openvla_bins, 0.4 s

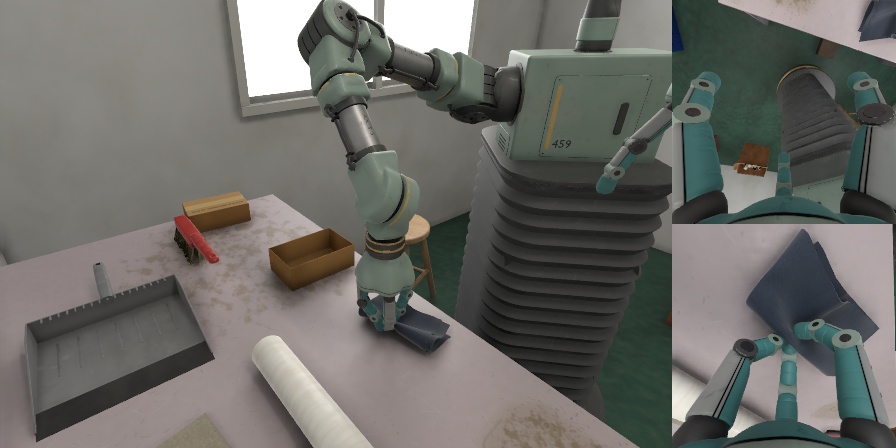R 81 172 659, 4 88 47, 90 17 -39, 5, tips 0 -2 146, 20 9 144, 5 5 145. L 411 -45 453, 3 89 46, -98 -6 17, 142, tips 0 82 147, 71 -41 147, -71 -41 147. Camera 480, -2 -89 -46

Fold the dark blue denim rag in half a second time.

128 128 128 128 128 128 49 128 117 136 142 136 138 116 135 141 128 128 128 128 128 128 255 128 128 128 128 128 128 128 128 128
